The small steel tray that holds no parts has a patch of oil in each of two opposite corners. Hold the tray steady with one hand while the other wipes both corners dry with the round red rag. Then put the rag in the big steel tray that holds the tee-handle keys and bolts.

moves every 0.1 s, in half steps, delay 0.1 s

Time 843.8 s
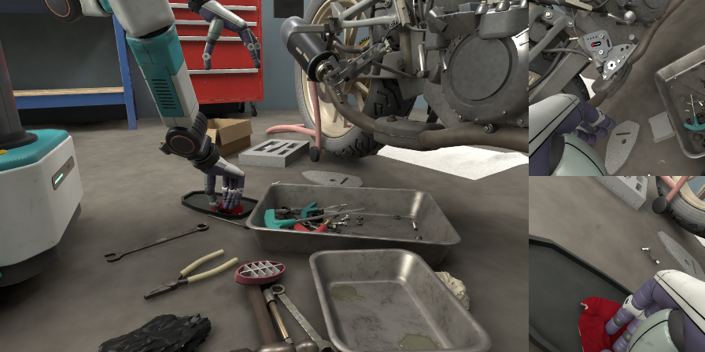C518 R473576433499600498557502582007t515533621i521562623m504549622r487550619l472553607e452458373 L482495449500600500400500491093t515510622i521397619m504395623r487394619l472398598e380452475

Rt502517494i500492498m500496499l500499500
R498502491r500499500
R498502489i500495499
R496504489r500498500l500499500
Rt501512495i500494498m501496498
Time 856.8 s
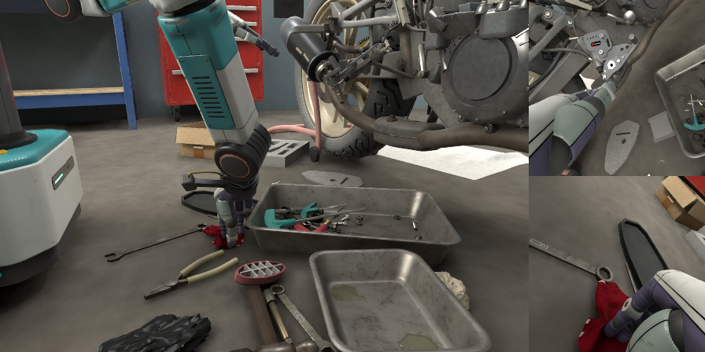C518 R481577394501600498471502596021t515525622i521559622m504564622r488560619l472562608e472457341 L482495449500600500400500491027t555396574i527359591m505350597r483359593l460380581e380452475

Ri500496499r500495500l501495499
Ri501500500m500502501r500495500l501495499
Ri500502501r500495500
Rr500495500l500499500
Rr500495500
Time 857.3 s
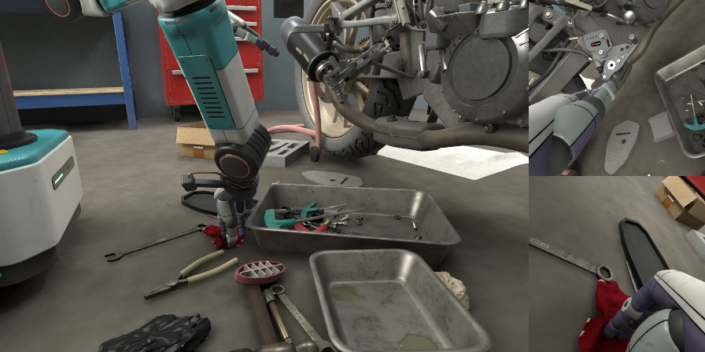C518 R481577394501600498471502596020t515526622i521559622m505565622r488552620l473555607e472457342 L482495449500600500400500491027t555396574i527359591m505350597r483359593l460380581e380452475

Ri500496499
Rl500499500
hold
Ri500497499l500498500
Rl500496499
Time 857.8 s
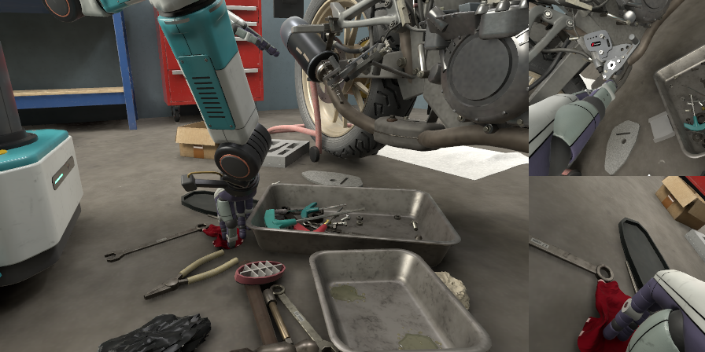C518 R481577394501600498471502596019t515526622i521555621m505565622r488548620l473554607e472457341 L482495449500600500400500491027t555396574i527359591m505350597r483359593l460380581e380452475

hold
Ri500505502
hold
hold
Ri500498500
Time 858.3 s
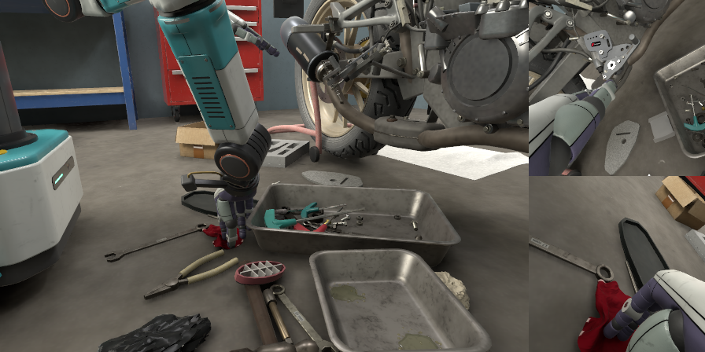C518 R481577394501600498471502596020t515526622i521558622m505565622r488548620l473550606e472457341 L482495449500600500400500491027t555396574i527359591m505350597r483359593l460380581e380452475

Ri500496499
Ri500495499
Ri500496499
Ri500496499
Ri500496499
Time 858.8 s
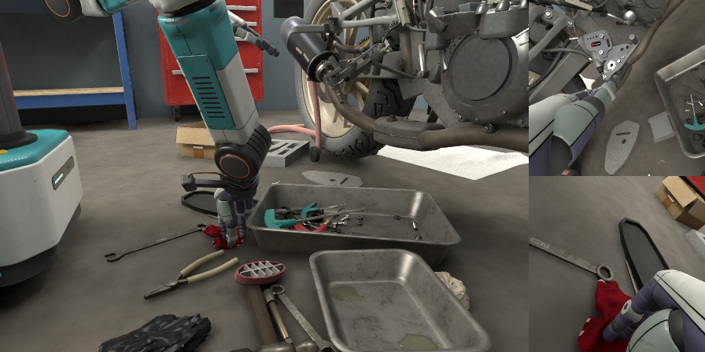C518 R481577394501600498471502596017t515526622i521553621m505565622r488548620l473550606e472457341 L482495449500600500400500491027t555396574i527359591m505350597r483359593l460380581e380452475

Rt500504500i500499500r500503500l499502501
Rt501512498i500498499m499500500r500506500l500505501
Rt501518495i499495498m500497500r500505500
Rt502522493i499492497m500495499
R498506498t502518494r499500500
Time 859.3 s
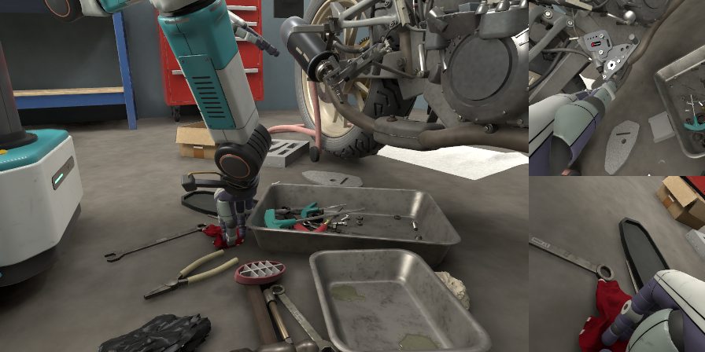C518 R481577394501600498471502596004t516537620i521548619m504564622r488553620l473555607e472457341 L482495449500600500400500491027t555396574i527359591m505350597r483359593l460380581e380452475

Rt502512496i500493497m500496500r500498500l500499500
R502492492t502511496
R502478492t502512496i499492497m500496500r500498500l499498500
R500458500t502512496i498491496m500497500r500497500l499497499
R498446502t502513496m500497500
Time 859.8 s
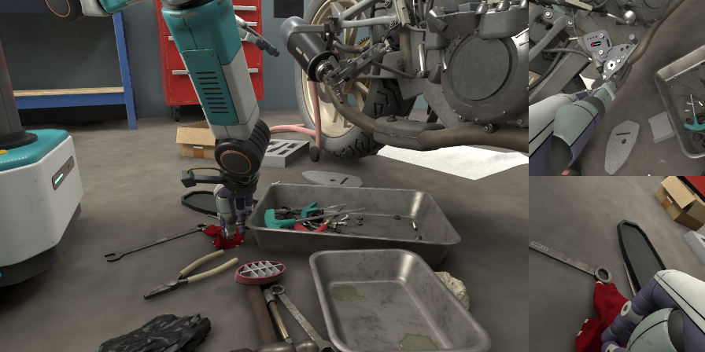C518 R481574393501600498471502596000t515541620i521549619m504559621r487551620l472553607e474456338 L482495449500600500400500491027t555396574i527359591m505350597r483359593l460380581e380452475

R498438500t503513495i500490496
R498458498i501492497r500501500
R498486498i501493497r500502500l500502501
Rt501497502i501503501m500503502r500502500
R500500500500500500500i501508503m500501502r500505500l500505501
